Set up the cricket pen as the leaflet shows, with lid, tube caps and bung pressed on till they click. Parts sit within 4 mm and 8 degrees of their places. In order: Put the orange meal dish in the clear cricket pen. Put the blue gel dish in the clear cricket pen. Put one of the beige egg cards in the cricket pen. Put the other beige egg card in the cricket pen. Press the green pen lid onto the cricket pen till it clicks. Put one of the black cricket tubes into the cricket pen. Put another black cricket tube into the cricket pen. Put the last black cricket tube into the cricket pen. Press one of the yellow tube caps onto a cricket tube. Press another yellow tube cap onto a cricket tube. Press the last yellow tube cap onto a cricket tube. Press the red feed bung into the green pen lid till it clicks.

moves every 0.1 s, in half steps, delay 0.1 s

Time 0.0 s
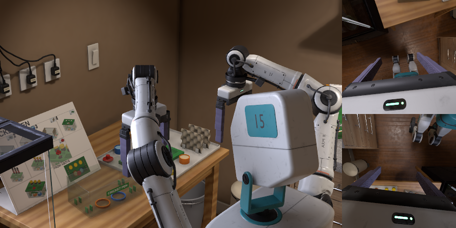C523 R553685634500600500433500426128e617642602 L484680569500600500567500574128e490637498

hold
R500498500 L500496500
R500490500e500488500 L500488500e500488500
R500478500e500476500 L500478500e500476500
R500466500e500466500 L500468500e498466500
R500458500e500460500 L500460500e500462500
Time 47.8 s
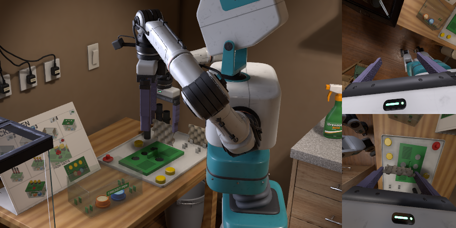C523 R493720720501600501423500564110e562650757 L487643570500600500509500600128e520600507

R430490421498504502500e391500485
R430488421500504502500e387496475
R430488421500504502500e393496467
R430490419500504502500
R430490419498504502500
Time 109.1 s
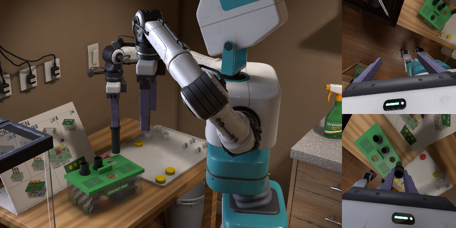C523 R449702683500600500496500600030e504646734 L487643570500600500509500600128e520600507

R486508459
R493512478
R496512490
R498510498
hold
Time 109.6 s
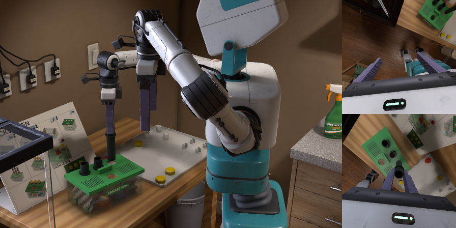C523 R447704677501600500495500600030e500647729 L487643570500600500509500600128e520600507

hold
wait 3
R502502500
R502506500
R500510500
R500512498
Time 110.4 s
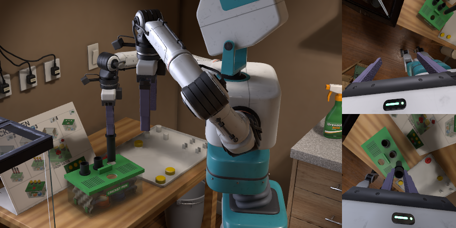C523 R447705677501600500495500600030e500647729 L487643570500600500509500600128e520600507

R500512498
R500512500
R500510500
R500510500
R500510500
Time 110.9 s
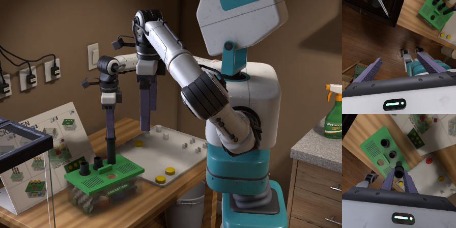C523 R447709677501600500495500600030e500649729 L487643570500600500509500600128e520600507

hold
hold
hold
R500510500
R500524500
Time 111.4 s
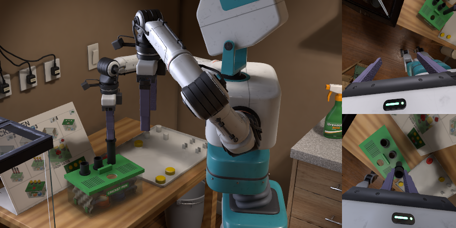C523 R447710677501600500495500600030e500650730 L487643570500600500509500600128e520600507

R500542500
R500554500
R500562500500500502500
R500560500
R500554502
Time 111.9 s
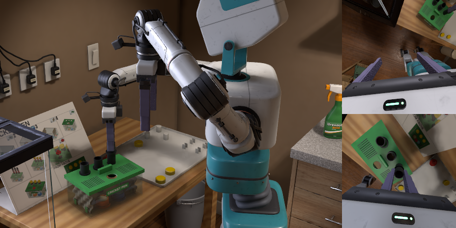C523 R447723677500600500495500600030e501655730 L487643570500600500509500600128e520600507

R500546502
R500532498
R500520498
R500510500
hold
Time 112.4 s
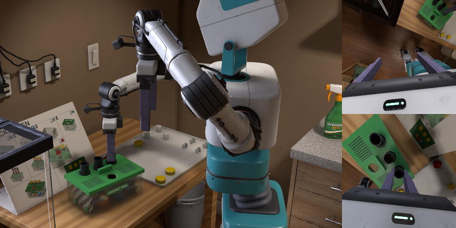C523 R447733677500600500495500600030e501659729 L487643570500600500509500600128e520600507

hold
R500500500500500500511
hold
hold
hold
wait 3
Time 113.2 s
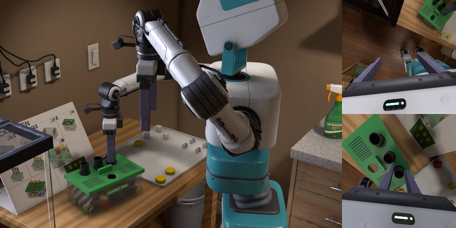C523 R447733677500600500495500600041e501660729 L487643570500600500509500600128e520600507

hold
R500486500
R500470500
R504452502500498500500
R514442505500496500500
R541462512500492500500e523474527
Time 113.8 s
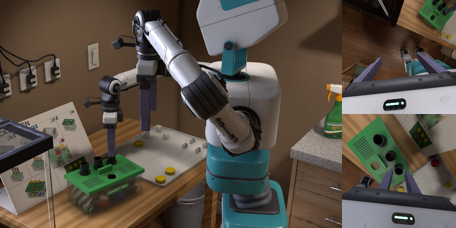C523 R449723677500600500493500600041e502656731 L487643570500600500509500600128e520600507

R569494519500488500500e542492542
R585518524500484498500e554508549
R591530526500484498512e560510549
R593536526500484498500e564510547
R591536526500484498500e566510543
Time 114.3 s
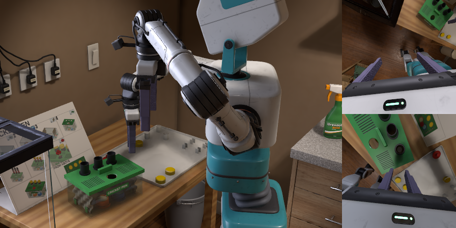C523 R471727684499600500480500598041e517656744 L487644570500600500509500600128e519600506

R589546524500484498500e564510537
R583556522500486500500e561512529
R567568519500490500500e551514522
R553574514
R534568510
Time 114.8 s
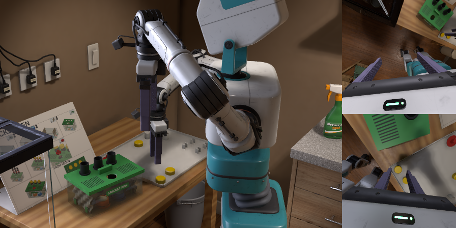C523 R490742689499600500469500595053e530659750 L487643570500600500509500600128e519600506

R518554505
R508538502
R502524500
R500514500
R500508500
